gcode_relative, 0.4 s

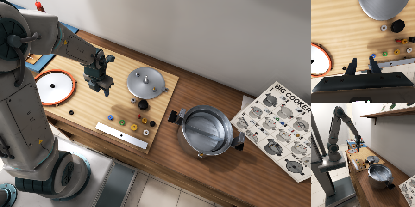R 415 52 938, -1 0 -100, -10 -100 1, 38. Base. Camera 100 -247 1626, 46 7 -88, 36 -93 11

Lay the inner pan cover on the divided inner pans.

G91 G1 X-4.2 Y89.9 Z-19.0 A-0.1 B0.0 C15.2 S37.5
